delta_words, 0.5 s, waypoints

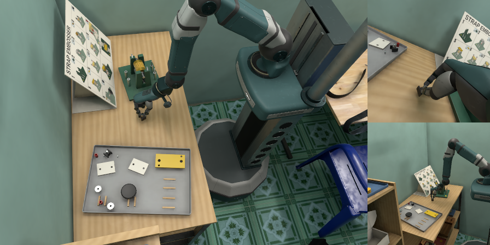R -97 1028 617, -8 97 -23, -99 -5 15, 0, tips 15 35 124, 16 56 126, 7 45 64. Base. Camera 1083, 7 87 49, 100 -8 0

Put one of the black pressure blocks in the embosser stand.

R left 5 up 97 away 125 tipaway 2 cw 13t501508498i501492498m500500500
